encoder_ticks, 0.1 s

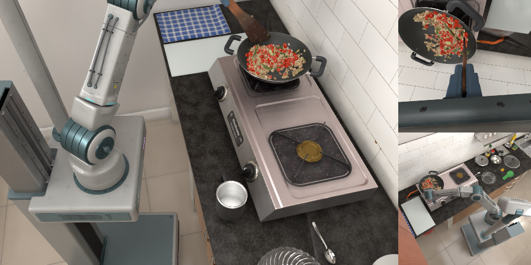R joints -56 36 14 69 -44 63 59, 452 550 376, 57 5 -82, -34 92 -18, 4. Torso joints 593. Base. Camera 353 -588 1100, 0 61 -79, 100 -1 -1
1414,2457,2207,2839,1549,2768,2714,4,593,0,0,2048

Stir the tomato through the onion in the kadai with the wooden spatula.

1381,2496,2193,2803,1525,2797,2724,0,594,0,0,2048
